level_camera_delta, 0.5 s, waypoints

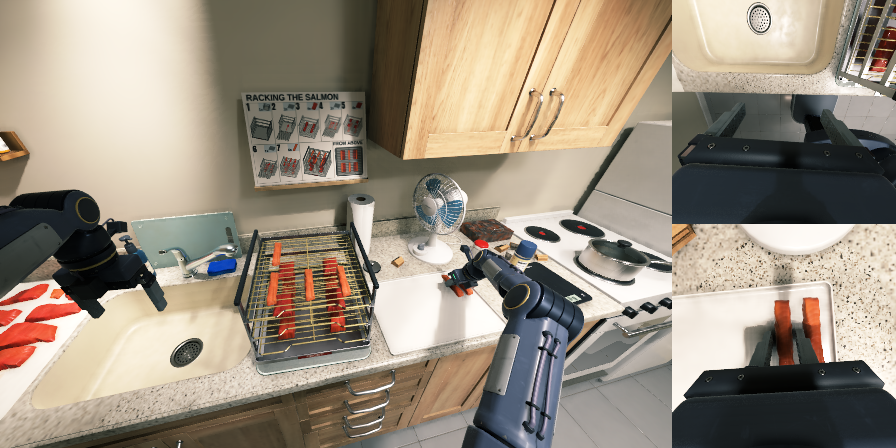R 473 687 641, -9 89 44, 98 0 20, 32. L -428 393 300, 0 100 0, 99 0 14, 110. Base. Head -8 32. Camera 887, 0 53 85, 100 0 0

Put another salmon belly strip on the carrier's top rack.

R500500500500500500497 L500500500 B500500500
